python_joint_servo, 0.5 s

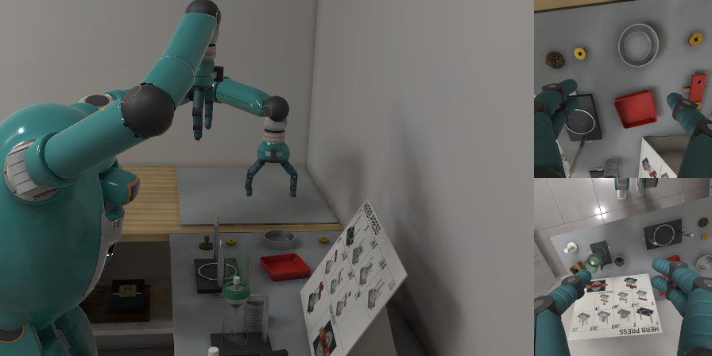R joints 125 56 -57 97 125 -115 -9, 357 -107 1261, 0 0 -100, 0 100 0, 71, tips 0 -47 146, 12 41 147, -12 41 147. L joints 98 71 -80 92 -80 86 43, 513 284 983, -1 1 -100, 100 2 -1, 105, tips 0 61 146, 12 -60 147, -12 -60 147. Torso joints 467. Base. Camera 528 -1605 1655, -1 95 -32, 100 3 5
right.servo_j([2.179, 0.985, -0.995, 1.684, 2.178, -2.014, -0.162])
right.gripper.move(0.071)
right.move_thumb(0.000, -0.047, 0.146)
right.move_index(0.012, 0.041, 0.147)
right.move_middle(-0.012, 0.041, 0.147)
left.servo_j([1.710, 1.234, -1.405, 1.599, -1.392, 1.500, 0.749])
left.gripper.move(0.105)
left.move_thumb(0.000, 0.061, 0.146)
left.move_index(0.012, -0.060, 0.147)
left.move_middle(-0.012, -0.060, 0.147)
torso.move(0.467)
base.move(0.000, 0.000, 0.000)

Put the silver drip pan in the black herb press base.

right.servo_j([2.180, 0.986, -0.994, 1.685, 2.178, -2.015, -0.161])
right.move_thumb(0.000, -0.044, 0.146)
right.move_index(0.012, 0.044, 0.147)
right.move_middle(-0.012, 0.044, 0.147)
left.servo_j([1.556, 1.192, -1.463, 1.443, -1.463, 1.329, 1.406])
left.move_thumb(0.000, 0.062, 0.145)
left.move_index(0.012, -0.061, 0.146)
left.move_middle(-0.012, -0.061, 0.146)
